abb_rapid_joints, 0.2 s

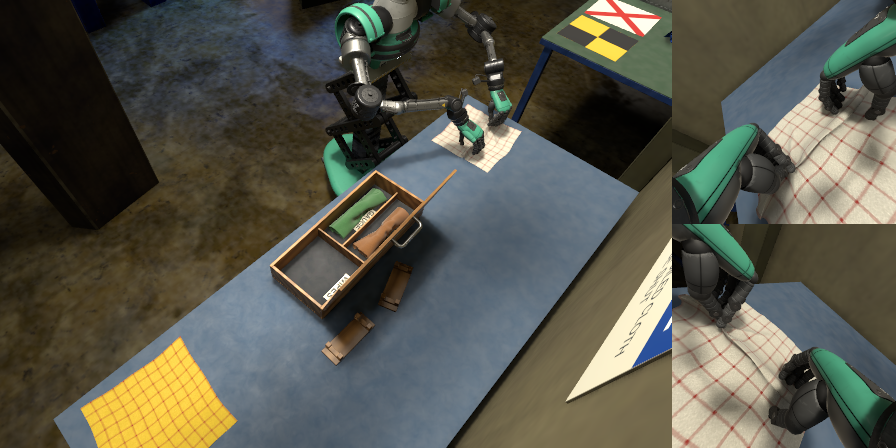R joints 78 41 -88 102 46 -53 56, 543 -47 839, -1 10 -99, 95 32 2, 40, tips 15 19 124, 21 74 125, 4 74 125, -12 75 122, -28 76 110. L joints 54 44 -56 108 40 -67 45, 538 101 858, 0 -11 -99, -97 23 -2, 0, tips 12 -49 120, 21 -44 124, 2 -50 126, -13 -47 122, -28 -49 109. Torso joints 238. Base. Camera 1052 -1309 2069, -40 41 -82, 69 72 2
T_ROB_R: MoveAbsJ [78.3,40.7,-87.9,102.3,46.1,-53.4,56.2], vmax, fine, tool0;
T_ROB_R: g_MoveTo 39.9;
T_ROB_R: Set_thumb [14.7,19.3,124.5];
T_ROB_R: Set_index [21.3,74.4,125.0];
T_ROB_R: Set_middle [4.0,74.0,125.2];
T_ROB_R: Set_ring [-12.4,74.9,121.8];
T_ROB_R: Set_little [-27.9,76.2,109.6];
T_ROB_L: MoveAbsJ [53.6,43.7,-56.2,108.4,39.9,-66.6,44.7], vmax, fine, tool0;
T_ROB_L: g_MoveTo 0.0;
T_ROB_L: Set_thumb [12.1,-49.1,120.3];
T_ROB_L: Set_index [21.3,-44.5,123.6];
T_ROB_L: Set_middle [1.6,-49.7,125.6];
T_ROB_L: Set_ring [-12.8,-47.3,122.0];
T_ROB_L: Set_little [-27.7,-49.4,109.4];
Set_torso [238.2];
Set_base [0.0,0.0,0.0];

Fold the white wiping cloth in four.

T_ROB_R: MoveAbsJ [77.8,40.7,-88.0,102.3,44.9,-52.9,56.7], vmax, fine, tool0;
T_ROB_R: g_MoveTo 40.3;
T_ROB_R: Set_thumb [14.8,19.5,124.2];
T_ROB_R: Set_index [21.2,74.5,125.0];
T_ROB_R: Set_middle [4.0,73.9,125.2];
T_ROB_R: Set_ring [-12.4,74.5,121.7];
T_ROB_R: Set_little [-27.5,75.9,109.6];
T_ROB_L: Set_thumb [20.2,-75.8,104.1];
T_ROB_L: Set_index [17.7,-26.1,113.4];
T_ROB_L: Set_middle [5.1,-38.2,119.4];
T_ROB_L: Set_little [-27.8,-49.3,109.4];
Set_base [-0.1,0.0,0.0];
